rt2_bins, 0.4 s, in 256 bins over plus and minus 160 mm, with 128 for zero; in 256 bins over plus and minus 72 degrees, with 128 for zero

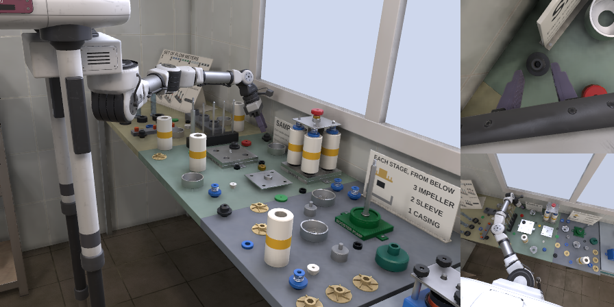R 920 265 59, 33 -27 -90, -64 -77 -1, 41. Base. Camera -38 -1109 588, 47 80 -36, 87 -49 4

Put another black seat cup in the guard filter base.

0 133 123 114 128 128 128 160 128 128 128
